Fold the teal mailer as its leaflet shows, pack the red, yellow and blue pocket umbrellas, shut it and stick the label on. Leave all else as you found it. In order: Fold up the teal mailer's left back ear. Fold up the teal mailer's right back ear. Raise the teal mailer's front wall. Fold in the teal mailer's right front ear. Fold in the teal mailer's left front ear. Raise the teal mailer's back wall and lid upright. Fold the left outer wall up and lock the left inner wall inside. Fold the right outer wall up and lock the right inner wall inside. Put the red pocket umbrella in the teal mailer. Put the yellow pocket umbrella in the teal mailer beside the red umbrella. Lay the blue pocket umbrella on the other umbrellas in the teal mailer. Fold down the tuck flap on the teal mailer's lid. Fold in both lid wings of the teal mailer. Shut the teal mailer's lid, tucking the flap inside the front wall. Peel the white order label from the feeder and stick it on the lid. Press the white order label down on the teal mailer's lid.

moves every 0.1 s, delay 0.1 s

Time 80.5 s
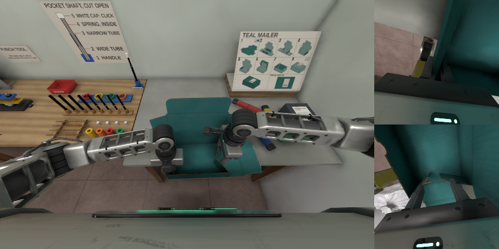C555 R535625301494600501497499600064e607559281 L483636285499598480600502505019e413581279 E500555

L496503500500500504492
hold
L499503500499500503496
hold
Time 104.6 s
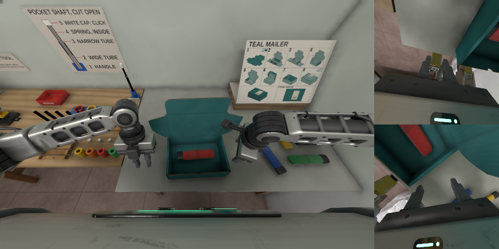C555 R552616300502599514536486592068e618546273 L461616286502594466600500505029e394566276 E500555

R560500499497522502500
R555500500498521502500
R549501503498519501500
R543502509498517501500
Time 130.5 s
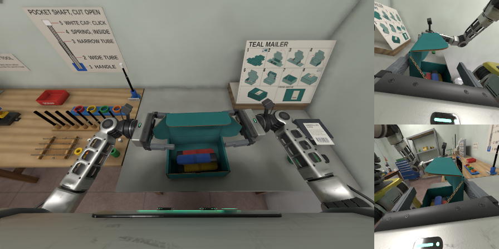C555 R527592309401501487487500599110e595591246 L492592308600501498498500400110e416598240 E500555

R478500497500506500500 L523500498500494500500
R479499498500505500500 L523500500500495500500
R481500498501504501500 L521501499501497500500
R489504492507502501500 L513504492506499500500
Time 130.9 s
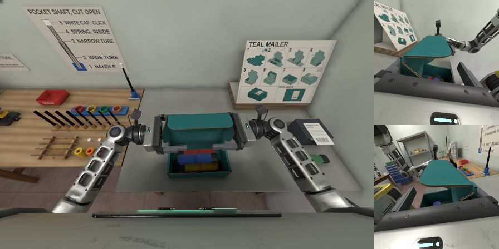C555 R519592308400500497497500600110e592594240 L500592307600500508508501400110e421600235 E500555

R496507485513500500500 L505507485512500501500
R499509481517499501500 L501509482516500501500
R500511481518499501500 L501511482518500501500
R501513482518500501500 L502512483518500501500
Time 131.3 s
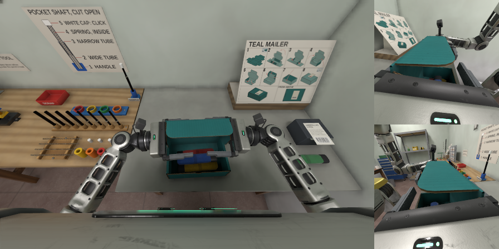C555 R516595303400499499499483599110e590595234 L504595302600500509509517402110e423600230 E500555

R500514482518500501500 L502513483518500500500
R500515483518500501500 L501515484518500500500
R500516484518500501500 L501516485518500501500
R500517486518499501500 L501517486518500501500
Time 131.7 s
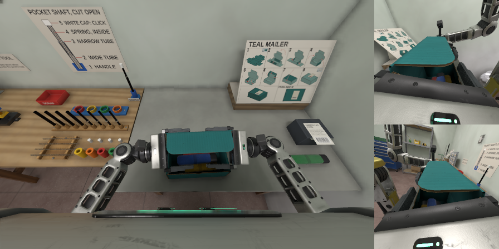C555 R516600295400498499500457590110e587596226 L504601295600498509509543410110e425600222 E500555

R501516488516499500500 L500516488516500501500
R505512491509498499500 L496512491509502502500
R509506493500497498500e511495501 L492506492500503503500
R511499492486497497500e516492499 L490499491486502501500
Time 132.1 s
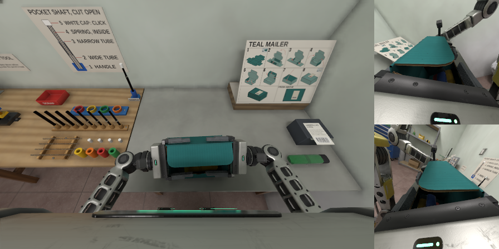C555 R517607290400498497499438578110e585596222 L504607290600498507507562422110e426599218 E500555

R510494490474499497500e517490494 L492493490473501500500
R507491491468501496500 L494491491467500501500
R504490493467501493500 L498490492467499503500
R502492494470501493500 L500492494471498504500
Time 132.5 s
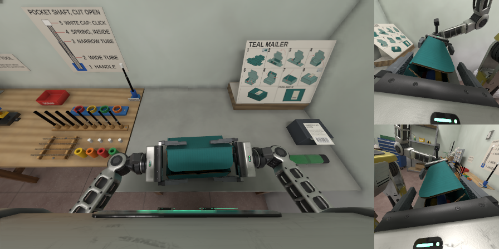C555 R521605287400502495495467594110e592592220 L500605286600502505504533406110e420596216 E500555

R501496495476502494500 L500495495476498504500
R500500495485501496500 L500499496485499503500
R500502497494500497500 L500502497493500502500
hold
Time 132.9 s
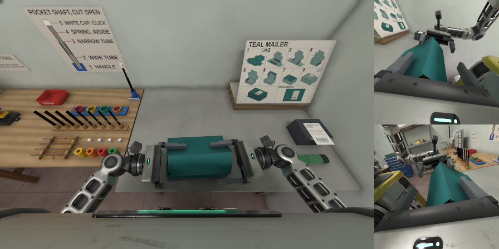C555 R522603284401509495495502600110e598588219 L500603283599510505506498400110e415594215 E500555

hold
hold
R500501506500500500476 L500501506500500500476
R500502511502500500460 L499502511502500501460
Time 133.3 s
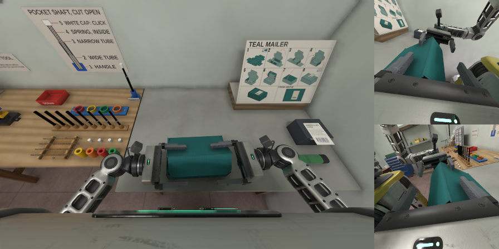C555 R522603284401510495495503600110e599588219 L500603283599511505505497400108e415594215 E500555

R499505513515498498467 L499506512515502504473
R499509511529496496482 L500509511528504507481
R499511509531495495500 L500511509530505508500
R500511506526496494500 L499511506526504508500
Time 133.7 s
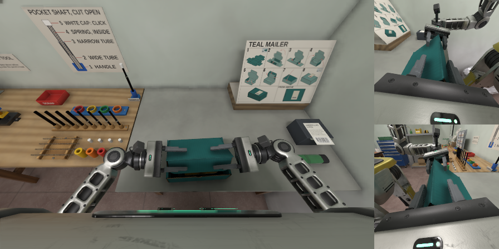C555 R521606289401516494491475596052e596590223 L500606288599516505501524403051e416596220 E500555

R501512500519496493500 L499513501519504509500
R501514495513497492496 L500515496513503510497
R500516493509498491500 L500516494508502510500
R500516493506498491500 L500515493505503510500
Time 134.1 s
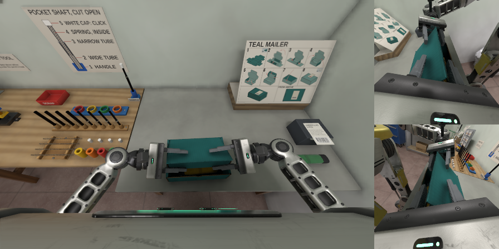C555 R521611289404527496482452586049e596591224 L500612288596528506491549413050e415595221 E500555

R500511497502498492500 L500511497501502508500
R500506500497500494500 L500506500496499506500
R500503499489504494500 L500503500488496505500
R500502497480508493511 L501502497480493504511
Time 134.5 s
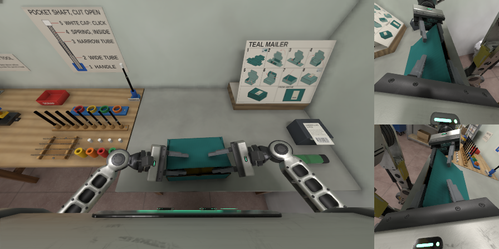C555 R521615288407537496477453585049e597589223 L500615287593537506487547413049e413595221 E500555

R500503493474511493500 L500503493473489504500e505501494
R500503491471513494500 L501503490471487503500e507501490
R501505491476511494500 L501506491476489504500e506501492
R501509494485507494500 L500509494484493504500
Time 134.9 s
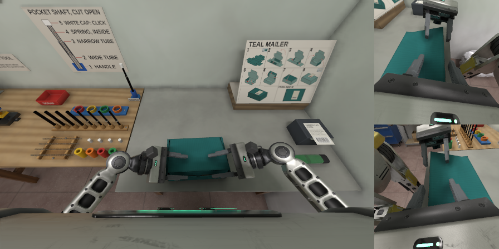C555 R521616285410544496490490599060e600587222 L500616284590544505501511401060e415595219 E500555

R500513497494503495500 L500513497493497504500
R500515498499500496500 L500515497499500504500
R500510499 L500510498
R501501500 L499501500500500501500
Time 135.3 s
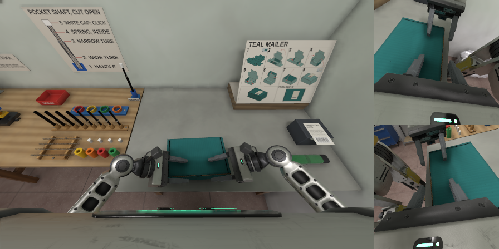C555 R522622283413550495494499600060e600587221 L500622282587549505504502400060e416595217 E500555

R505487500 L495487500
R508475500 L492475500
R506481500 L494481499
R502493500 L498493500
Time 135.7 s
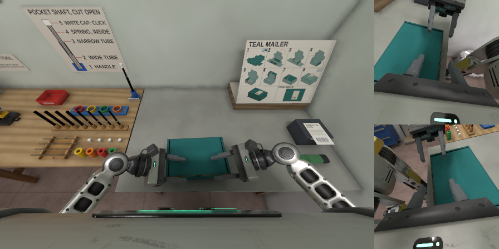C555 R524615283413550495494498600060e603585221 L498615282586550505505502400060e414594218 E500555

hold
hold
B499500500
B491500497
B477500491
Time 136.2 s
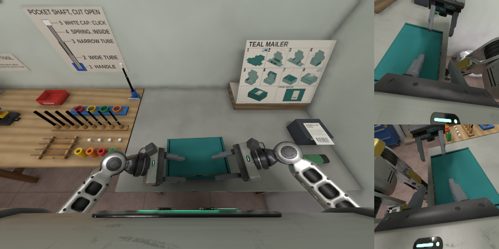C555 R524615283413550495494499600060e604584221 L498615282587550505505501400060e413594218 E500555

B463501485
B452501481
B446501479
B445501479
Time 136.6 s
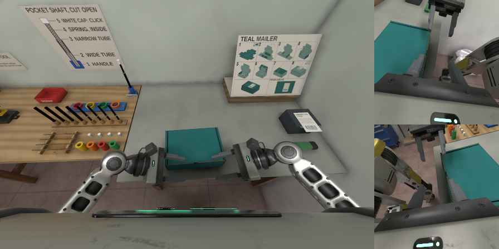C555 R524615283413550495494499600060e604584221 L498615282587550505504501400060e413594218 E500555

L501500500 B450501481
L500500500 B459500484
B473500489
B489500495
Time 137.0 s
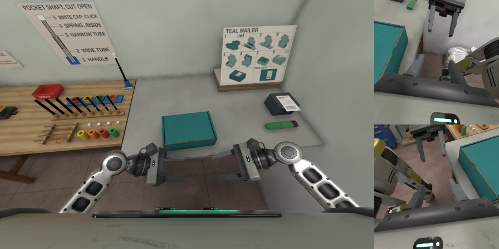C555 R524615283413550495494498600060e604584222 L498615282587550505505502400060e413594218 E500555

hold
hold
hold
hold
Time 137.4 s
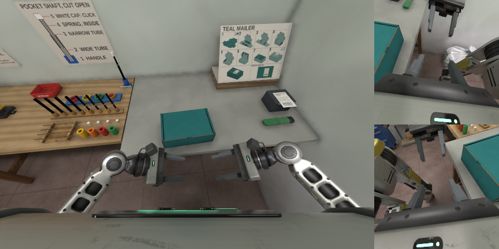C555 R524615283413550495494499600060e604584221 L498615282587550505505501400060e413594217 E500555

hold
hold
R512499507499502501510 L498499511500499502468
R525497515497505502500 L496498524499499504500
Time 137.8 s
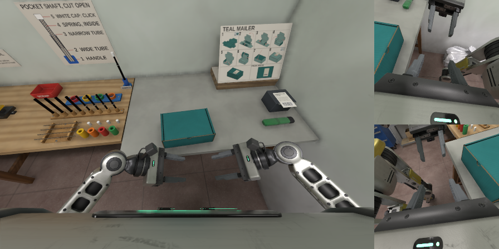C555 R525614284413549495494499600061e604584221 L498615282586550505505501400060e413594218 E500555

R536496524492512506500 L495497535499499507500
R544494530487519509500 L494497541499498509500
R549494533485524511500 L493497544499497511500e509506546
R549494534484527512500 L492497545498497512500e511503547
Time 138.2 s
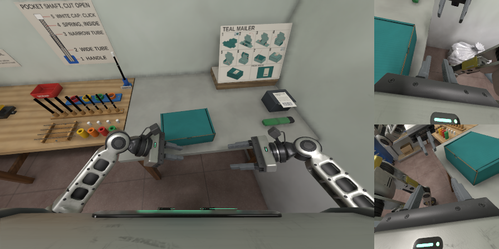C555 R542612295409541509515514598070e606582220 L495614298580560506507501400028e414597232 E500555

R548494534483527512500 L492496545498497512500
R546494532483527512500 L492496545499497512500
R545495531483527513500 L492497544499497512500
R544496530483527512500 L491497544499497512500
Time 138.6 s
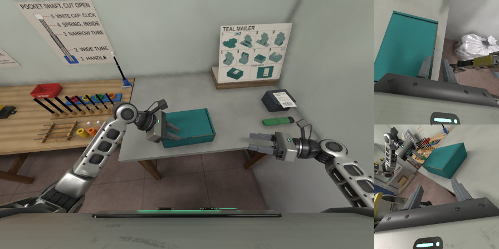C555 R563610309412530537547543577070e606581218 L492612318567574508512500401028e419596254 E500555

R544496530483527512500 L492496544499497511500
R544497528483527512500 L492496542499497509500
R544497528484527512500 L494497534499498507500
R545497528483528512500e510490502 L496497524500499505500
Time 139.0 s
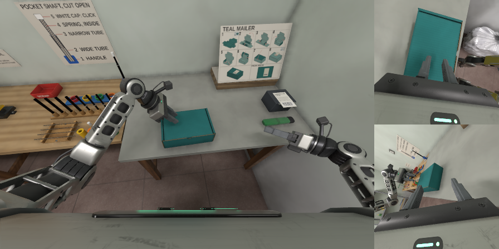C555 R583608322428528563561569539070e607580218 L488610337555583508516500401028e423590272 E500555

R546497528483528512500e515485505 L498498512500499502500
R546499527483527512500e518482508 L499500504
R547498527483527512500e521478512
R549498527483527512500e524471517 L500500500
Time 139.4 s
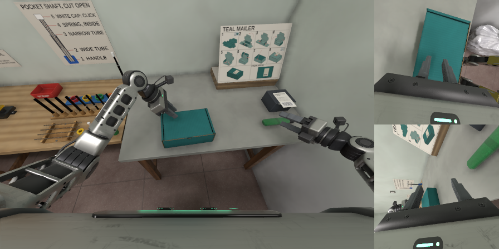C555 R603607335452536580553584494070e613575221 L487610342552585508516500401028e425587278 E500555

R550499528483527513500e527463525
R551500529483527513500
R548501529485524511500
R544503527487521509500e506484535
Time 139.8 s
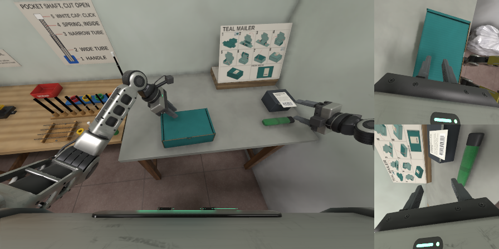C555 R625607347478550583527586456070e624560231 L487610342552585509517500401028e425587278 E500555

R534509525490517507500
R522515524493512505500
R510519522496506503500
R501519519
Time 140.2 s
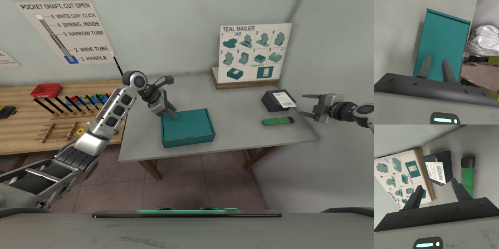C555 R639611358491559580507580441070e623558246 L487610342552585509517500401028e425587278 E500555

R497513512
R498505504
hold
hold
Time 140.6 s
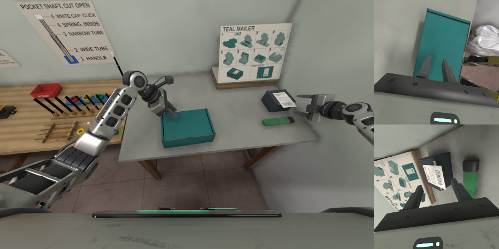C555 R638616362491560579507580440070e619564253 L487610342552585509517500401028e425587278 E500555

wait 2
R500500501
hold
R500500501
hold
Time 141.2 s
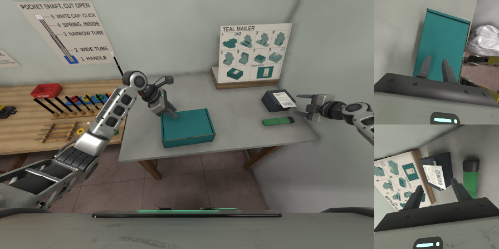C555 R638616363491560580507580440070e619564253 L487610342552585509517500401028e425587278 E500555

hold
R499504506
R499509512
R498512515
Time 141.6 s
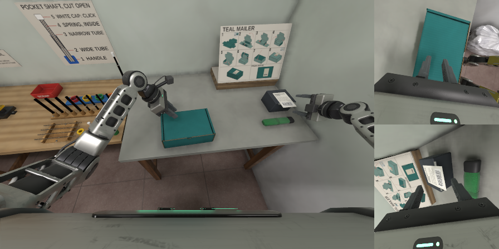C555 R638617365491560580507580440070e618565255 L487610342552585509517500401028e425587278 E500555

R498512515
R498509512
R498506509
R499503505
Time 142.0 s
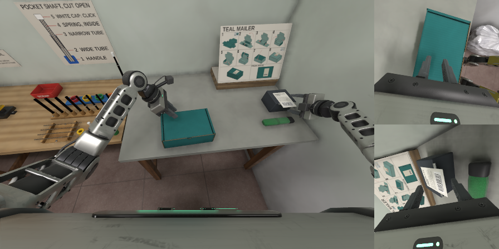C555 R637621370491560579507580440070e613568263 L487610342552585509517500401028e425587278 E500555

hold
hold
R501500500500500500460
R501500500500500500460
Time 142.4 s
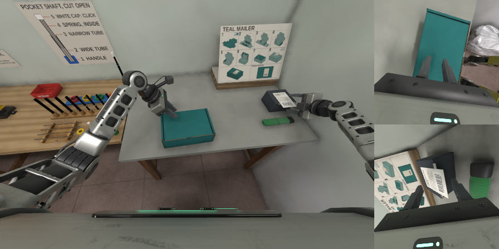C555 R637622371491560579507580440068e612569265 L487610342552585509517500401028e425587278 E500555

R500500500500500500460
R499497503501500500469
hold
hold
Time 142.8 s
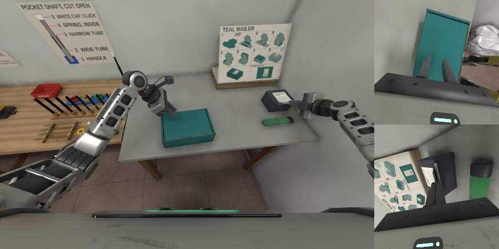C555 R637621371491560580507580441000e612568265 L487610342552585509517500401028e425587278 E500555

R499504501
R500495497
R500485493
R500472491
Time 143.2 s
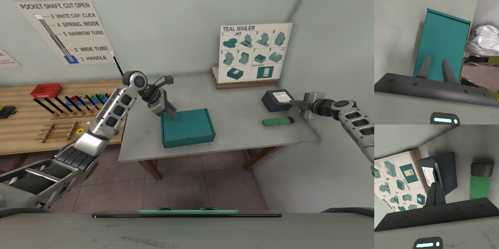C555 R637619370491560580507580441000e613568263 L487610341552585509517500401028e425587277 E500555

R500466494
R500468497
R500472498
R500483499
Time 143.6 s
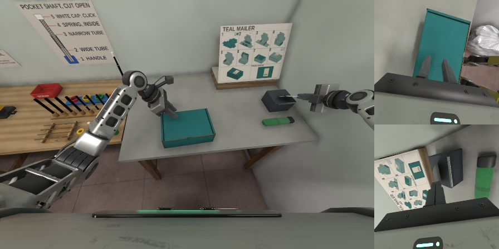C555 R637606368491560579507580440000e620561257 L487610342552585509517500401028e425587277 E500555

R500494500
hold
hold
R488499498
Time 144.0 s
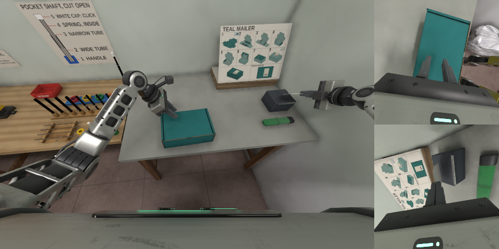C555 R637603368491560579507580440000e621559256 L487610342552585509517500401028e425587278 E500555

R475498495
R462497491e511484485
R452496489e511481486
R444495487499499500500e507488488
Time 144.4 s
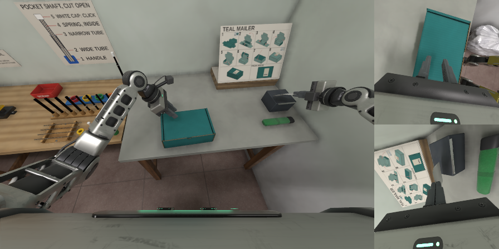C555 R625601365491560579507580440000e624555251 L487610342552585509517500401028e425587278 E500555

R441495487
R440495487
R439497487500499501500
R440498487
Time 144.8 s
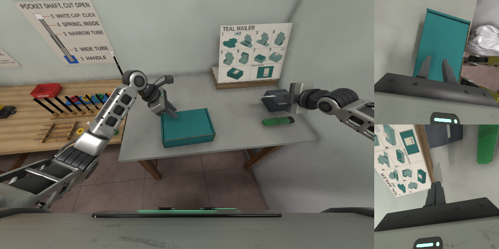C555 R599599359490561579508579440000e625554247 L487610342552585509517500401028e425587278 E500555

R440499487
R440499487500499500500
R440500487
R440500487e474532514
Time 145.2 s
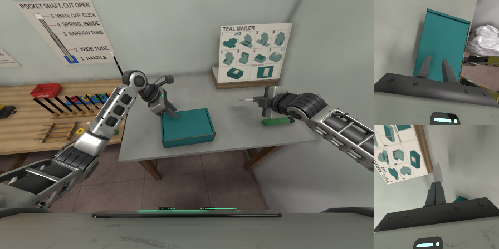C555 R572599353489561579509579440000e619566249 L487610342552585509517500401028e425587278 E500555

R440501487500499500500e471530516
R440500487e466531517
R440500487499499500500e461530518
R440500487499499500500e457527518
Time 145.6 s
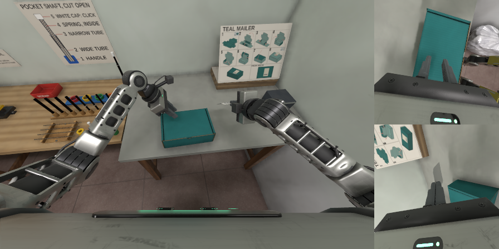C555 R545599347488561578509579440000e606581255 L487610342552585509517500401028e425587278 E500555

R440500487e455524517
R441501487500499500500e454521515
R445501488e454516513
R454504490e462511508
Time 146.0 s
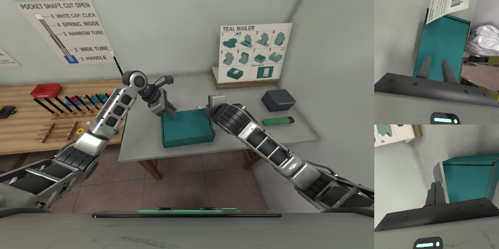C555 R519599341487561578510579439000e586591263 L487610342552585509517500401028e425587278 E500555

R465507492
R479512496
R490516498
R498517493
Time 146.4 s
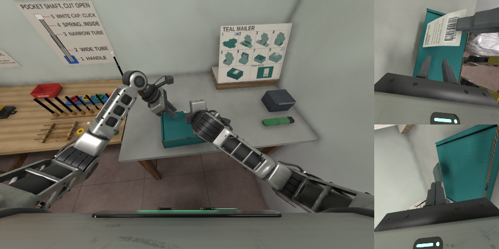C555 R506603339488561578510579439000e573596265 L487610342552585509517500401028e425587278 E500555

R501517487
R502518485500499500500
R503520486e510502487
R503522488e509502488
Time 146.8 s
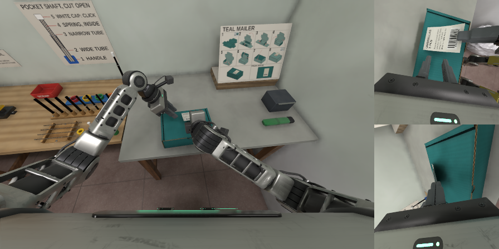C555 R507611333487561578510579440000e574597259 L487610342552585509517500401028e425587278 E500555

R502523491e505502489
R501520495e503501492
R500515498
R500508499
